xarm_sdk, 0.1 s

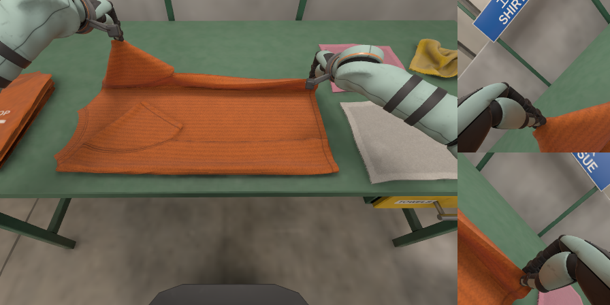R 699 -238 890, 34 0 -94, 94 0 34, 0, tips 13 30 105, 18 41 105, 4 43 107. L 696 262 1005, 34 0 -94, -94 0 -34, 0, tips 11 -42 104, 18 -37 104, 3 -43 107. Base. Head 0 45. Camera 175 0 1292, 55 0 -83, 0 -100 0
right.set_servo_cartesian([698.7, -238.1, 889.9, 160.0, 0.0, 90.2])
right.set_gripper_position(0)
right.move_thumb(12.6, 30.0, 105.3)
right.move_index(17.7, 41.3, 105.3)
right.move_middle(4.1, 43.4, 106.9)
left.set_servo_cartesian([695.5, 262.0, 1005.2, -160.1, -0.2, -89.9])
left.set_gripper_position(0)
left.move_thumb(10.8, -41.8, 103.8)
left.move_index(17.9, -37.0, 103.6)
left.move_middle(3.2, -43.3, 106.7)
base.move(0.0, 0.0, 0.0)
head.move(0.0, 44.9)

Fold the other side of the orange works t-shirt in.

right.set_servo_cartesian([711.0, -238.2, 889.9, 159.9, 0.0, 90.2])
right.move_thumb(16.5, 62.6, 89.3)
right.move_index(15.3, 20.9, 94.4)
right.move_middle(3.9, 30.8, 99.5)
left.set_servo_cartesian([707.6, 262.4, 1004.5, -159.9, -0.1, -89.8])
left.set_gripper_position(1)
left.move_thumb(17.1, -70.5, 87.9)
left.move_index(14.7, -20.8, 94.1)
left.move_middle(4.7, -29.7, 99.4)
base.move(-11.5, 0.0, -0.1)
head.move(0.0, 45.1)
